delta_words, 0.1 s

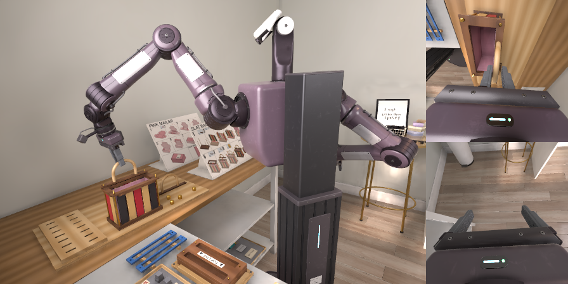R 608 547 1293, 40 73 55, 81 0 -59, 110. L -373 315 897, 16 97 17, -72 0 69, 20. Base. Camera 542, -2 27 96, 100 6 0

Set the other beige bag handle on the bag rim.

R right 0 tipaway 0 L up 18 B500500500
